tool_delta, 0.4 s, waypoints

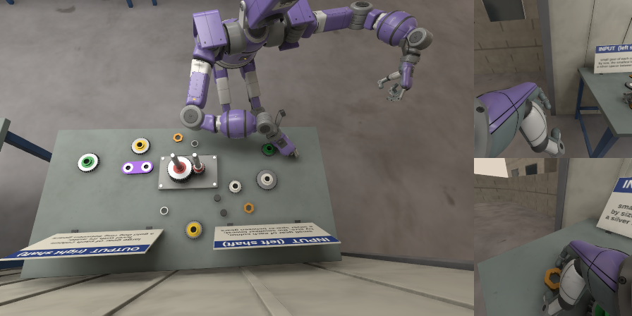R 306 942 415, 42 87 26, 54 -1 -84, 35, tips 16 12 110, 16 81 111, 6 43 74, -10 40 66. L 669 761 591, -46 87 -17, -34 0 94, 27, tips 17 -18 107, 17 -76 107, 7 -44 74, -10 -41 66. Base. Camera 944, 6 93 35, 100 -6 0

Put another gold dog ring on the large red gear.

R496499506501500501473t501514496i501485497m500500500r500500500 L500499500500500500501t500500500i500500500m500500499r500500500 B500500500
